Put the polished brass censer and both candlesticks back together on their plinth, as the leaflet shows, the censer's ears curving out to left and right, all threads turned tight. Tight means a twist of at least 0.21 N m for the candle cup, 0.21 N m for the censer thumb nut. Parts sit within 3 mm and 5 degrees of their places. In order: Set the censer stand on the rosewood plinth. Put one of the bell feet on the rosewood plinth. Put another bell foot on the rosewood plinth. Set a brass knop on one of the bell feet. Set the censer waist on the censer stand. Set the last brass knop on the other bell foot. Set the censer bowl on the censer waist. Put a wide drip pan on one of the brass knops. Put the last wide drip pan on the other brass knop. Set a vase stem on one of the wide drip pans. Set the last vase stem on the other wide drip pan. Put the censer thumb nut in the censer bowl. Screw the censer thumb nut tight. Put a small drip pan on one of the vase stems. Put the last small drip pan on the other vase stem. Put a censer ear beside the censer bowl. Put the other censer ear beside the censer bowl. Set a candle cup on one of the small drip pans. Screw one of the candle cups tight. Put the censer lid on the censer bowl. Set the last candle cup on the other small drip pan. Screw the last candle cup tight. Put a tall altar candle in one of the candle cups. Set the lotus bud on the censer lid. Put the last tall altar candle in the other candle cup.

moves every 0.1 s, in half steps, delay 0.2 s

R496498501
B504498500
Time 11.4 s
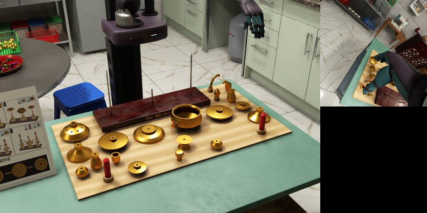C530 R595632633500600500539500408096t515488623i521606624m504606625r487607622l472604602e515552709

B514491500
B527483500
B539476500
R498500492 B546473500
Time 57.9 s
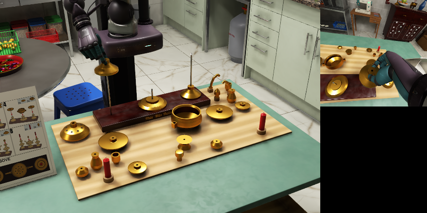C530 R446635568543590503506500400011t515528624i515563625m507545563r490543556l478541551e447531654

R500512502
R500512502
hold
R500496502
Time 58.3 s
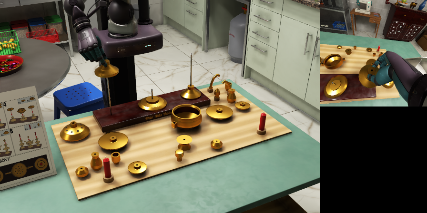C530 R446636568543590502506499400011t517528624i515563625m507545563r490543556l478541551e447531653

Rt500520494
hold
hold
hold
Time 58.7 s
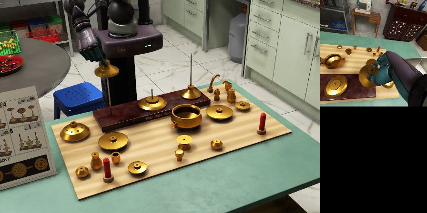C530 R446636568543590503506500400011t516528624i515563625m507545563r490543556l478541551e447531653

hold
R500498502
R499498504
hold
hold
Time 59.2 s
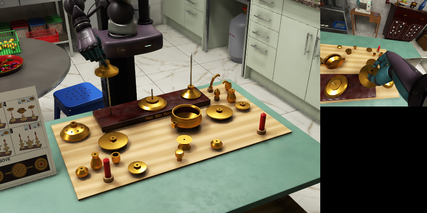C530 R446636568543590503506500400011t516528624i515563625m507545563r490543556l478541551e447531653

R498498502
hold
R498498500
R500498500
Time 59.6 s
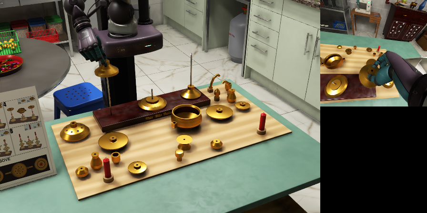C530 R446636568543590502506500400011t515528624i515563625m507545563r490543556l478541551e447531653

R502498498
R502498500
R502498502
R501498504
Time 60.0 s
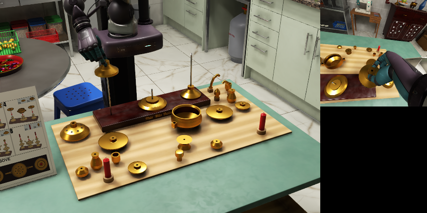C530 R446636568543590503506500400011t515528624i515563625m507545563r490543556l478541551e447531653

hold
R497498504
R498500502
R498502502
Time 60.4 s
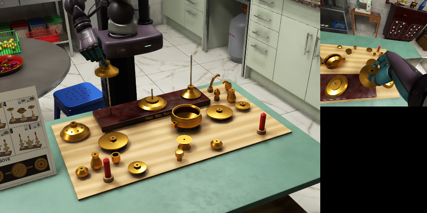C530 R446636568542590503506500400011t515528624i515563625m507545563r490543556l478541551e447531653

R498504502
R500506502
R500506502
R500504502
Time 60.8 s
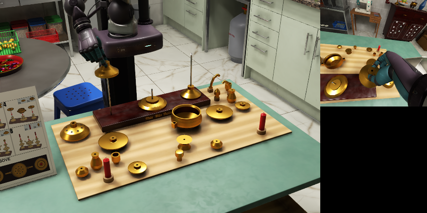C530 R446637568543590503506500400011t515528624i515563625m507545563r490543556l478541551e447532652

hold
hold
hold
R498522502
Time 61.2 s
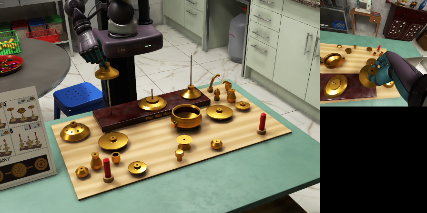C530 R446638568543590503506500400011t515528624i515563625m507545563r490543556l478541551e446532652

R498550502
R498580502
R500596500
R500604502
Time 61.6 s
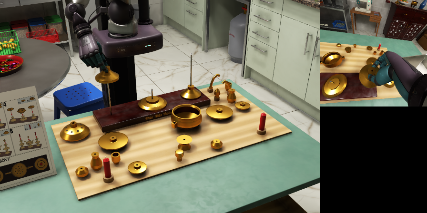C530 R446646568543590503506500400011t515528624i515563625m507545563r490543556l478541551e443533645

R500608502
R500608502
R500606502
R500594502
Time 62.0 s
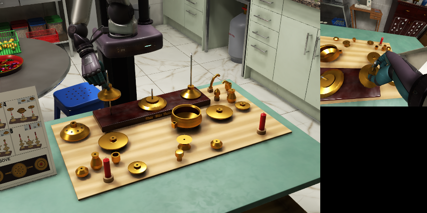C530 R446665568543590503507500400011t515528624i515563625m507545563r490543556l478541551e435541629

R500578502
R499554504e473540457
R499532504e480526474
Re490512490
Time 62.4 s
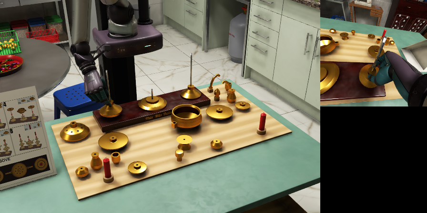C530 R446681568543590503507500400011t515528624i515563625m507545563r490543556l478541551e428551616

R500502502
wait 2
R500500502t501510497i501491497
R498496502500502500500t499500500i500500501
R488476498t500498500i500502500
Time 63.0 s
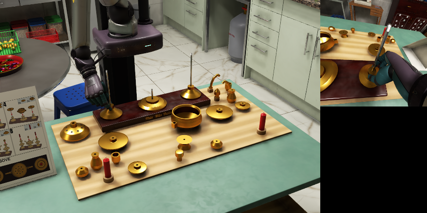C530 R446683568543590503506500400011t515528624i515563625m507545563r490543556l478541551e427553615

R473454491t500496500i500504500
R455434470500504500500t500491499i500510499m500500502r500499502l500499501
R440426451500508500500t501481500i500520500m500497504r500497503l500499504
R432422435500510500500t500484500m500498508r500498506l500499503
